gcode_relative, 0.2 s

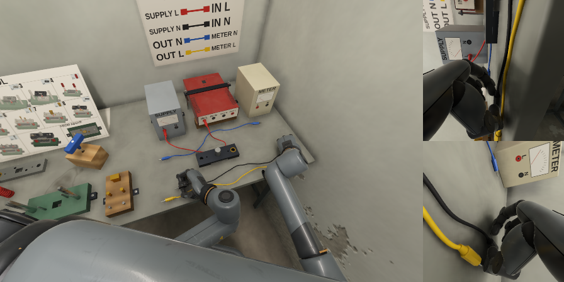R 572 -225 6, 30 -51 -81, 93 36 12, 9, tips 17 28 108, 26 64 109, 6 43 75, -13 41 66. L 329 175 10, -19 76 -62, -92 -36 -17, 6, tips 18 -30 107, 25 -61 109, 6 -44 75, -13 -40 66. Base. Head 12 55. Camera 121 15 634, 56 12 -82, 21 -98 0

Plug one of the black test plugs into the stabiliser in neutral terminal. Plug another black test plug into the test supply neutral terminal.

T1 G91 G1 X-0.2 Y0.1 Z-2.7 A0.0 B0.0 C0.0 S3.6
T1 M100 (thumb) 0.0 1.0 0.0
T1 M100 (index) -0.1 -2.9 0.0
T2 G91 G1 X0.0 Y-0.2 Z-2.6 A0.0 B0.0 C0.0 S0.6
T2 M100 (thumb) 0.1 -1.4 -0.1
T2 M100 (index) -0.1 2.4 0.1
